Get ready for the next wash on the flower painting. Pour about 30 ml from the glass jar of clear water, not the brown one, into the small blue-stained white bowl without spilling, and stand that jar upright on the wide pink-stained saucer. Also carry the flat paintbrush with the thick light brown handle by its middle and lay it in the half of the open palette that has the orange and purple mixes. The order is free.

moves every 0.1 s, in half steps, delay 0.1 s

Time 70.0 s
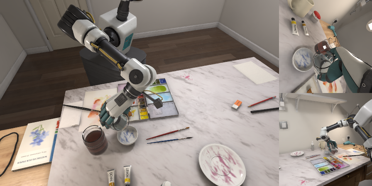C544 R469629344472595515426489434069t517506625i521590625m504590626r487586622l472581609e441551394

R500494503505500504500
hold
R500496503502500504500
R500496503502500504500
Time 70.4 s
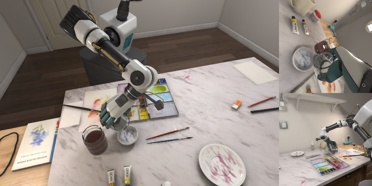C544 R469629344470594517426489434069t517506625i521590625m504590626r487586622l472581609e442551394

R500496500502500504500
R499494502503500502500
R500494503503500502500
R500496503503500502500
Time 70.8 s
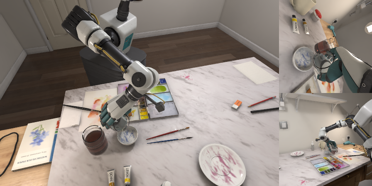C544 R469629344468593519426488434069t517506625i521590625m504590626r487586622l472581609e444552394

hold
R499494502500500503500
R500494503500500503500
R500494503
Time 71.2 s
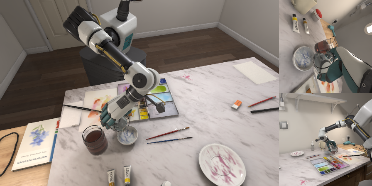C544 R469630344466592520426488433069t517506625i521590625m504590626r487586622l472581609e445552393

R499492504496500495500
R496488505488500489500
R494486505482500481500
R492484507478500476500
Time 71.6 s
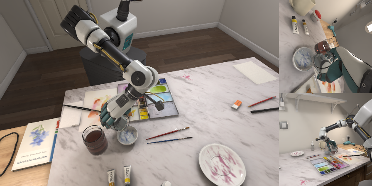C544 R470629344470594518426488434069t517506625i521590625m504590626r487586622l472581609e443551394

R493482510476500475500
R493480510476500475500
R494482508480500480500
R495484506485500484500
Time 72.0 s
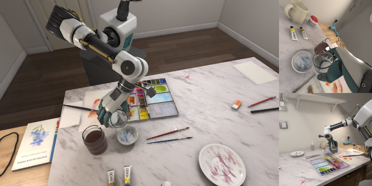C544 R469627345488599500424491436069t517506625i521590625m504590626r487586622l472581609e429551395

hold
R500492503497500498500
R500494503
hold
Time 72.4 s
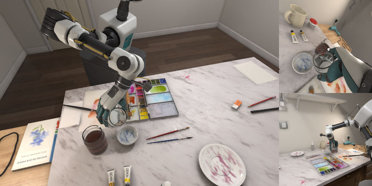C544 R469626345494600495424492436069t517506625i521590625m504590626r487586622l472581609e423552396

hold
hold
hold
hold
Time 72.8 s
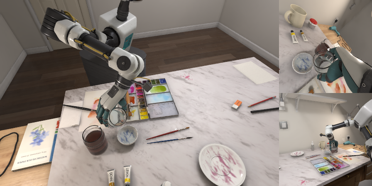C544 R469626345493600495424492436069t517506625i521590625m504590626r487586622l472581609e423552396

hold
hold
hold
hold
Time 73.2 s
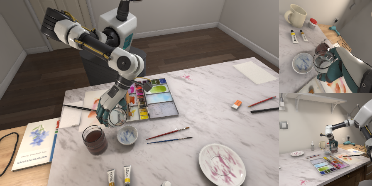C544 R469626345493600495424492436069t517506625i521590625m504590626r487586622l472581609e423552396

hold
hold
hold
hold
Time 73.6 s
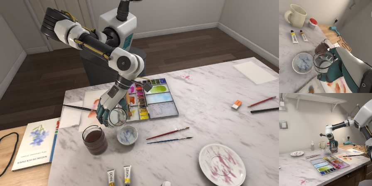C544 R469626345493600495424492436069t517506625i521590625m504590626r487586622l472581609e423552396

hold
hold
hold
hold
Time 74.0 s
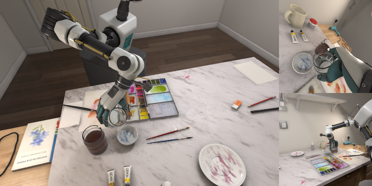C544 R469626345493600495424492436069t517506625i521590625m504590626r487586622l472581609e423552396

hold
hold
hold
hold
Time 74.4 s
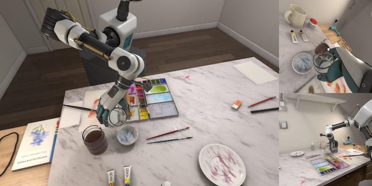C544 R469626345493600495424492436069t517506625i521590625m504590626r487586622l472581609e423552396

hold
hold
hold
hold
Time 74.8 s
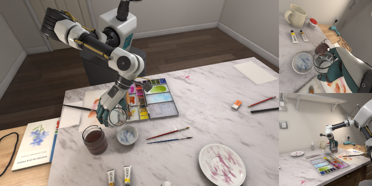C544 R469626345493600495424492436069t517506625i521590625m504590626r487586622l472581609e423552396

hold
hold
hold
hold
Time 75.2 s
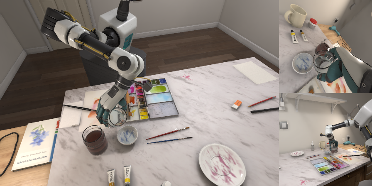C544 R469626345493600495424492436069t517506625i521590625m504590626r487586622l472581609e423552396

hold
hold
hold
hold
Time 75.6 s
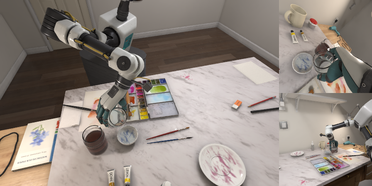C544 R469626345493600495424492436069t517506625i521590625m504590626r487586622l472581609e423552396

hold
hold
hold
hold
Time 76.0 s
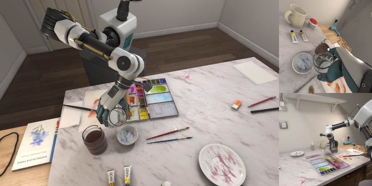C544 R469626345493600495424492436069t517506625i521590625m504590626r487586622l472581609e423552396

hold
hold
hold
hold
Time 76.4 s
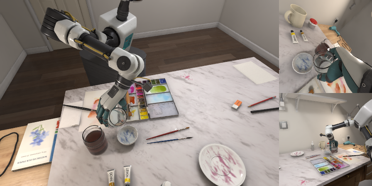C544 R469626345493600495424492436069t517506625i521590625m504590626r487586622l472581609e423552396

hold
hold
hold
hold
